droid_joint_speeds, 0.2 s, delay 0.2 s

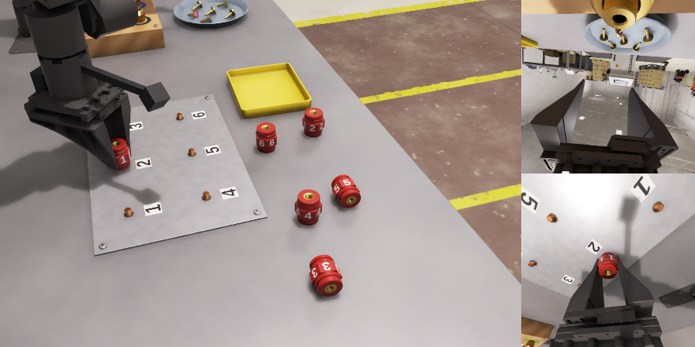R joints 39 -8 135 53 91 -112, 268 -185 23, 1 0 -100, -48 -88 0, 27. L joints -1 -39 155 1 86 -6, 358 296 106, 89 -6 -46, 10 99 7, 75. Camera 395 -759 435, 8 78 -63, 99 -12 -2

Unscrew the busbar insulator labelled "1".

[0.00, 0.00, 0.00, 0.01, 0.00, 0.00, 0.47, 0.00, 0.00, 0.00, 0.00, 0.00, 0.00, 0.00]
